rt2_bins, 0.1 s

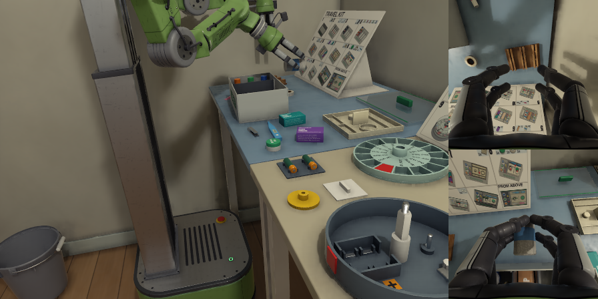R 454 -22 944, 74 -6 -67, -8 -100 0, 0, tips 18 3 142, 18 18 143, -18 27 146, -18 -22 146. L 440 291 995, 0 -1 -100, 8 100 -1, 45, tips 19 30 147, 18 -30 146, -18 -31 146, -18 31 147. Base. Camera 62 -1084 1147, 10 91 -41, 98 -16 -11

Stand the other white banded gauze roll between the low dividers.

0 128 128 128 128 128 128 255 128 128 128 128 128 128 128 128 128 128 128 128 128 128 128 128 128 128 165 128 128 128 128 128 128 128 128 128 128 128 128 125 127 128
